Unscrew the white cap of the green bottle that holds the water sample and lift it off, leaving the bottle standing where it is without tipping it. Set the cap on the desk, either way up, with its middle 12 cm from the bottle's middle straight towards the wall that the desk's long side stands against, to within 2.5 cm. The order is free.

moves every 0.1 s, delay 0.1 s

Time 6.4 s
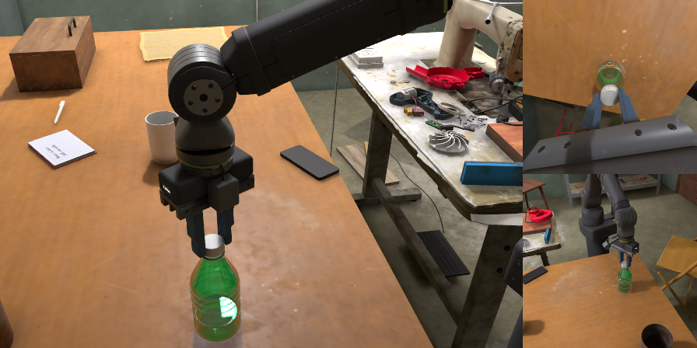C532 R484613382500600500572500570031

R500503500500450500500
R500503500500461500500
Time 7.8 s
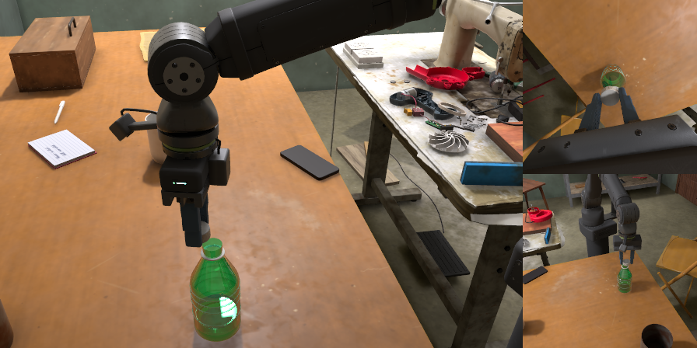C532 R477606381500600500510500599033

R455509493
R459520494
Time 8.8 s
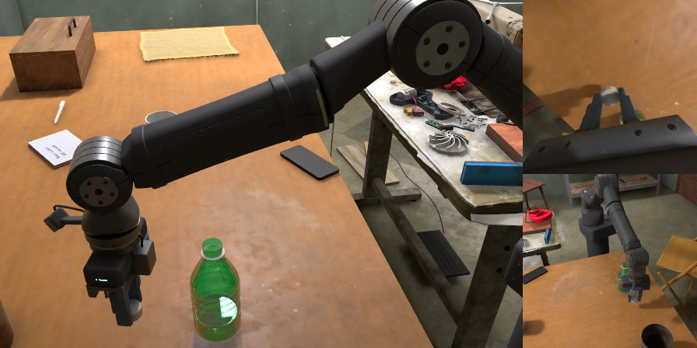C532 R454641377500600500510500599031

R500524500
R500517500
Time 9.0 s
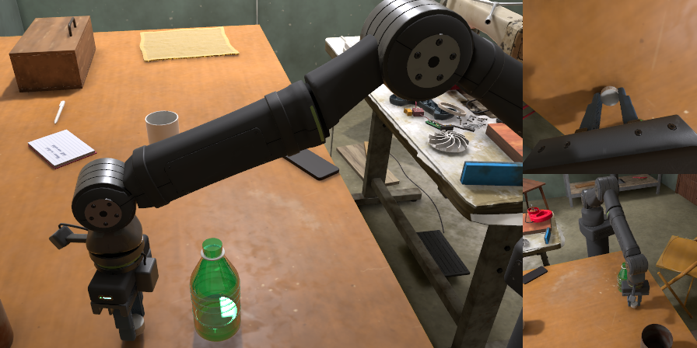C532 R454648377500600500510500599031

R500509500
hold
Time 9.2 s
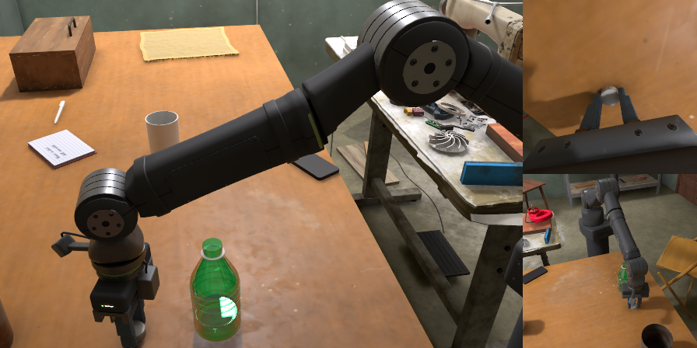C532 R453650377500600500510500599031

hold
R500502500500500500540
R500500500500500500540
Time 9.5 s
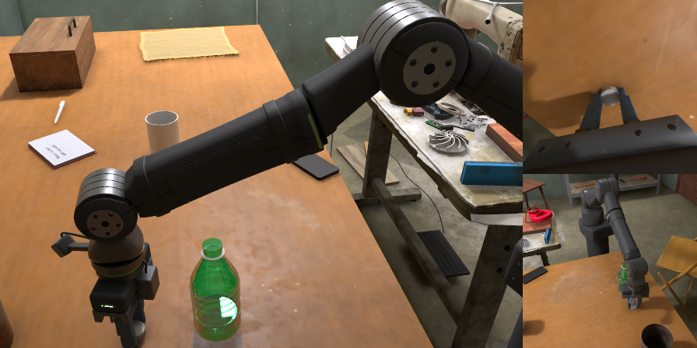C532 R453650377500600500510500599031

R500500500500500500540
R500500500500500501540
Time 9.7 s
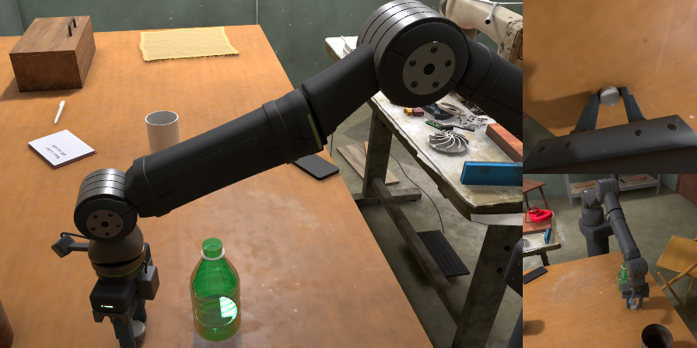C532 R453650377500600500510500599053

R500499500500500501540
R500497500500500500539
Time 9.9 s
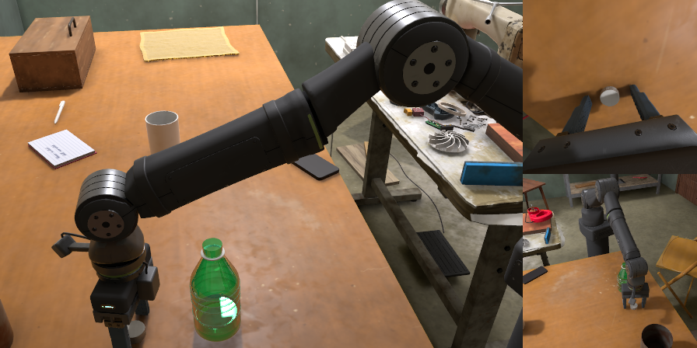C532 R454651377500600500510500599071

R500487500
R500475500
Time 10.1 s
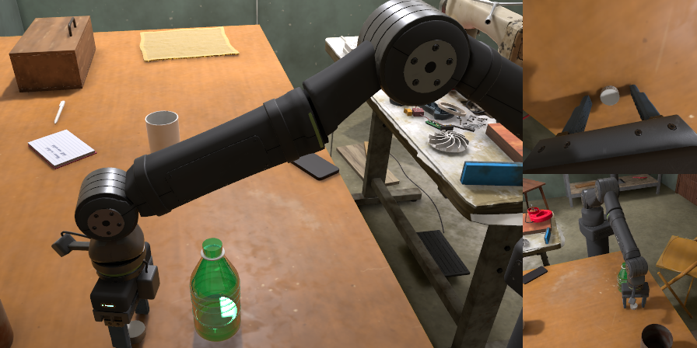C532 R454650377500600500510500599078

R500460500
R500452500
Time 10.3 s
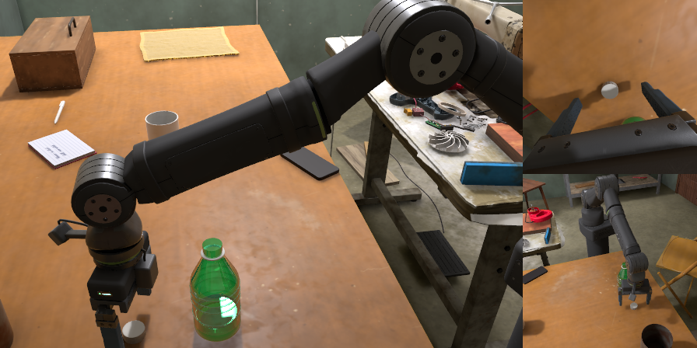C532 R454643377500600500510500599110

R500454500
R500465500
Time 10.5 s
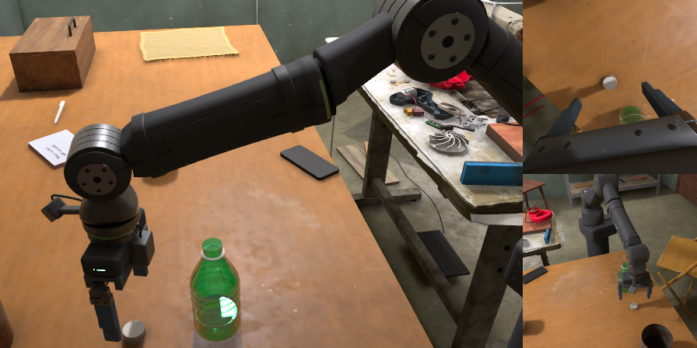C532 R453632377500600500510500599110

R500480500
hold
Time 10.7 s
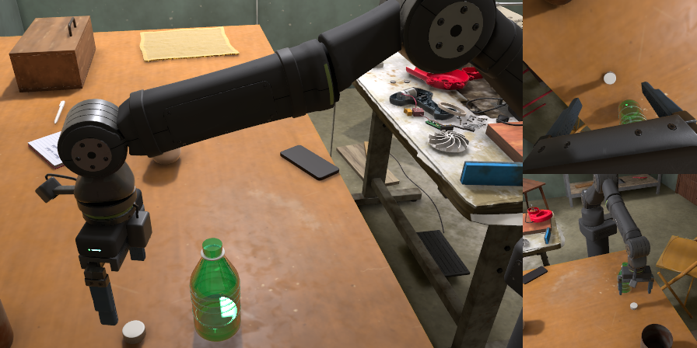C532 R453627377500600500510500599110

hold
hold
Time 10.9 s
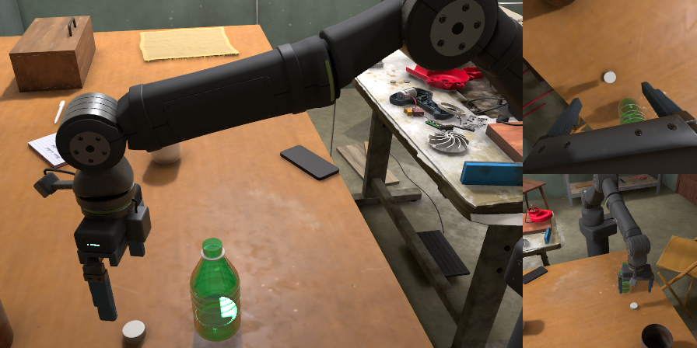C532 R453625377500600500510500599110

R500500500
hold
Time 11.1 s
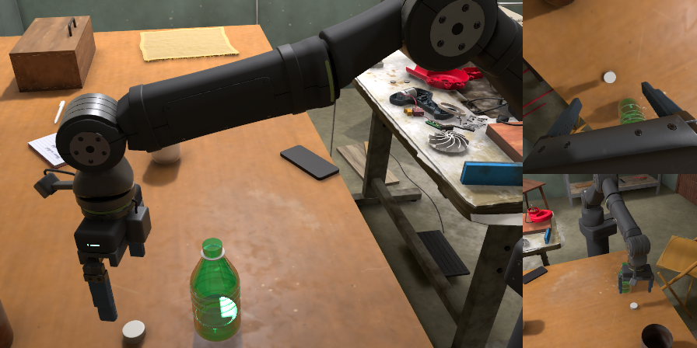C532 R453625377500600500510500599110

hold
hold
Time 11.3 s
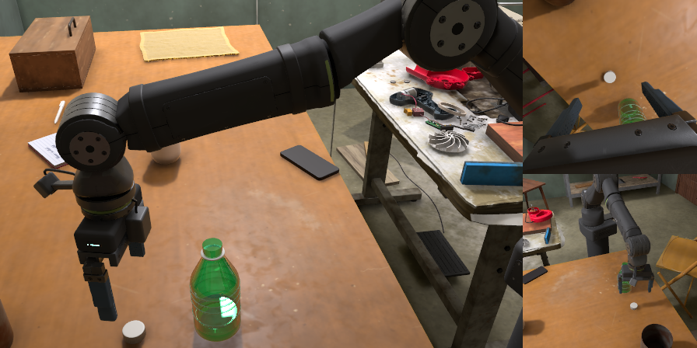C532 R453625377500600500510500599110

hold
hold
